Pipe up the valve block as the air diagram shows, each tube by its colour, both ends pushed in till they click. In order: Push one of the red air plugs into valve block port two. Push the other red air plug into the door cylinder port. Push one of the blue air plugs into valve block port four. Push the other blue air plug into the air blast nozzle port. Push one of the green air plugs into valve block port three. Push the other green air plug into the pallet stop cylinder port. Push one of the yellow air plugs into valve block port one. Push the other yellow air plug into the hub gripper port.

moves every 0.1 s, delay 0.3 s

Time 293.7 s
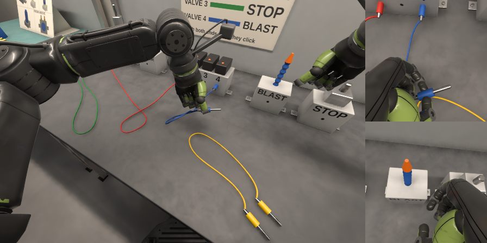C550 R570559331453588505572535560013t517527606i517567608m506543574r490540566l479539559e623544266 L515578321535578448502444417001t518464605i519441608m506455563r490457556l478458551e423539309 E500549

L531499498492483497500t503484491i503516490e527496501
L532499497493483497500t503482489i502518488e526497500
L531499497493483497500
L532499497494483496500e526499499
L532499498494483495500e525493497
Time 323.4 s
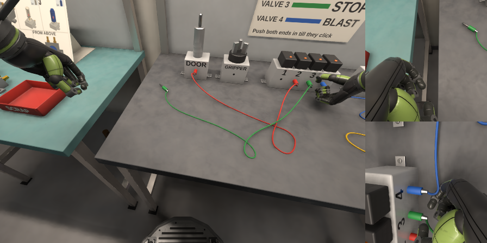C550 R616583366451535580548587491014t518527606i517570608m506543575r490541566l478539560e628555255 L435560323541588477522465409012t517473606i517434608m506457574r490459566l478461559e369540262 E500549

R445496500493489490500i500498500
R443498505494489490500e489497535
R443498507495489490500e486495538
R443498507495489490500e482496539
R444499506495489490500e477497541
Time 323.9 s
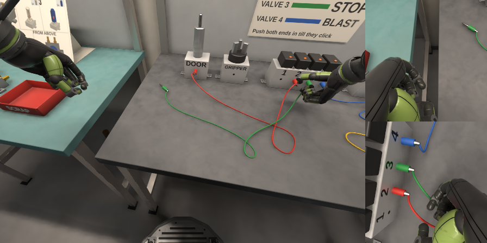C550 R592580360445553565564576492013t517528606i517567608m506543575r490541566l479539560e627554259 L435560323541588477522465409012t517473606i517434608m506457574r490459566l478461559e369540262 E500549

R444498506496489490500e475496540
R444499506497489490500e471494540
R444498506497489489500e466491540
R444498506498489489500
R444498505498489489500
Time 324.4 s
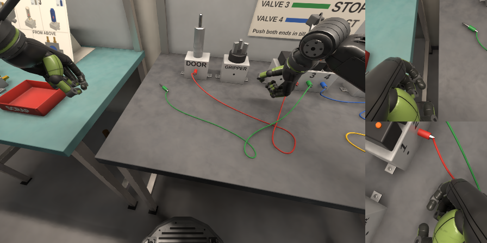C550 R562580362446568549578562500012t517528606i517567608m506543575r490541566l479539560e616552280 L435560323541588477522465409012t517473606i517434608m506457574r490459566l478461559e369540262 E500549

R445498505499489489500
R445499506499489489500
R445499506500489489500e452487526
R445498506501488489500
R445498505501488489500
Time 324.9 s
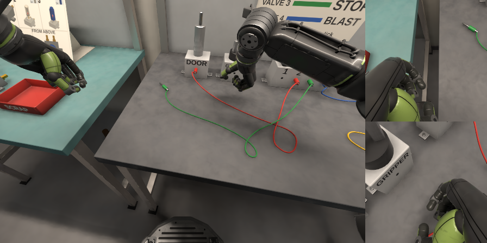C550 R532579365453581536588544516012t517528606i517567608m506543575r490541566l479539560e596546299 L435559322541588477522465409012t517473606i517434608m506457574r490459566l478461559e369539262 E500549

R446500505501488489500
R446500505502488489500
R449503505503488490500
R453506505504488490500e450496502
R464509504504488489500
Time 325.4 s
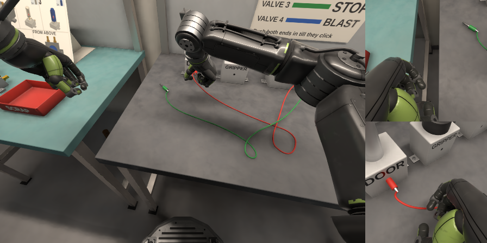C550 R503580368465589528590524536012t517528606i517567608m506543575r490541566l479539560e567542311 L435560322541588477522465409012t517473606i517434608m506457574r490459566l478461559e369540261 E500549

R476510502505489490500
R488509500504491492500
R497506500503493495500
R500501499502496498500
hold
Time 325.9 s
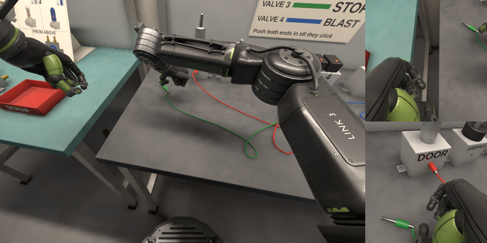C550 R483585370478594528583502556012t517528606i517567608m506543575r490541566l479539560e544541312 L435560322542588477522465409012t517473606i517434608m506457574r490459566l478461559e370540262 E500549

hold
R501499499500500500500
R500501500
R495508503500498499500
R491516506499497499500
R490520508499498500500
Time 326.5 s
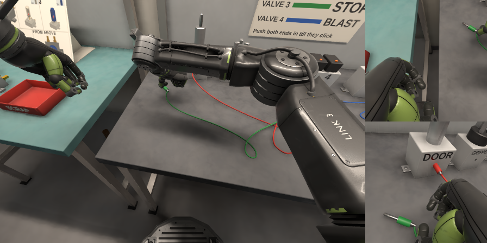C550 R483586370479594528580500559012t517528606i517567608m506543575r490541566l479539560e544541312 L435560322541588477522465409012t517473606i517434608m506457574r490459566l478461559e370540261 E500549

R493520507e488521500
R497516505
R500512502t500503500i500496500
R501506500t500504499i501496499m500500499r500500499l500500499
R501503499t500503500i500497500r500499500l501500500
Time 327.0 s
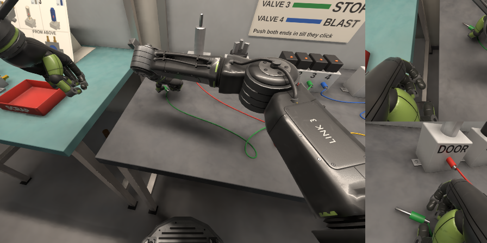C550 R479594373479594526579500562012t517528606i517567608m506543575r490541566l479539560e538548312 L435560322542588477522465409012t517473606i517434608m506457574r490459566l478461559e370540261 E500549

R501501499t500504498i501495498m500500499r500500499l500500499
Rt501510496i502490495m500500497r500500497l500500497
Rt502515493i503485492l501500497
Rt502516493i503486493m500500497r500500497
Rt501511496i502490496m500500497r500500497l501501498
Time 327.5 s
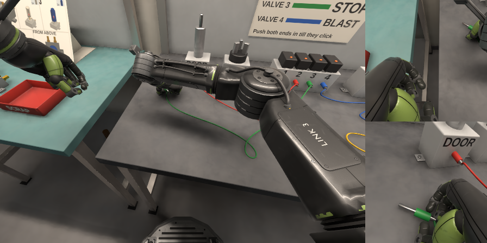C550 R478598374479594527579500562006t518531605i518563607m507543574r490540566l479539559e538551312 L435560322541588477522465409012t517473606i517434608m506457574r490459566l478461559e370540262 E500549

Rt500507498i501493498m500500497l500500498
Rm500500497r500500497l500500498
R501500499t500508495i501490495m500500497r500500497l500500498
Rt501511494i502489494m500500497l500501498
R501499499t502514492i503486492m500500497r500501498l500501498
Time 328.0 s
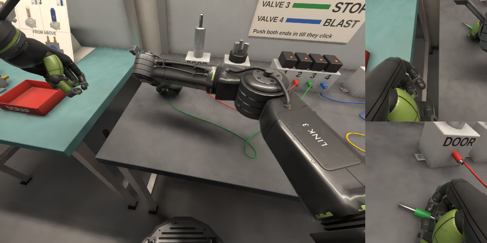C550 R478598374479594527579500562000t518536605i519559606m507543569r490540561l479540555e538551312 L435560322541588477522465409012t517473606i517434608m506457574r490459566l478461559e370540262 E500549

R501493499t502515491i503485491r500501498
R502485499m500501498l500501499
R506472498499502502500t501514494i502487494r499501498l500501499
R513461497498504503500t501509496i501490496m500501498l500501499
R526459498497506505500t501507497i498492497m500501499r500501499l500501499e520478501
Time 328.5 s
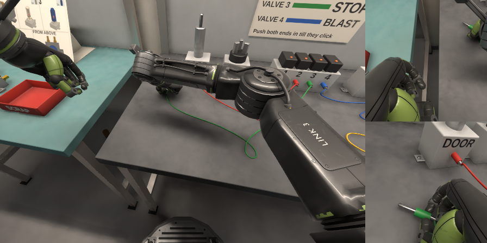C550 R478597374479594527579500562000t518536604i519558606m507543564r490541557l479541552e538551311 L435560322541588477522465409012t517473606i517434608m506457574r490459566l478461559e370540261 E500549

R538465498496508506500t503508496r500502499
R548477499496509507500t502509495i500492496
R554488500496509507500t502511494i502490495
R557496501496509507500t502513492i502488493e546502497
R556498501496508507500t501509496i501492496e545502494
